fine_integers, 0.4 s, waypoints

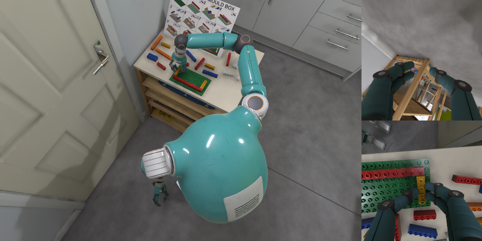R 575 -116 800, 6 5 -100, 86 50 7, 10, tips 0 -14 144, 12 13 146, -12 13 146. L 7 320 234, -68 31 -66, 1 -90 -43, 30, tips 0 24 146, 12 -23 147, -12 -23 147. Base. Camera -109 263 1828, 35 -21 -91, -48 -88 2
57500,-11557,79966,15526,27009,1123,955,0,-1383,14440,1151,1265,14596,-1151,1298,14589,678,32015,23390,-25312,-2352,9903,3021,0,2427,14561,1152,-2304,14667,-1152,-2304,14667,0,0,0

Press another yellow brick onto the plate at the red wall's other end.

57511,-11550,79091,15518,27010,1127,0,0,623,13442,1151,-623,13705,-1151,-502,13787,681,32019,23391,-25314,-2351,9903,3003,0,2425,14488,1152,-2297,14625,-1152,-2298,14624,-5,1,0
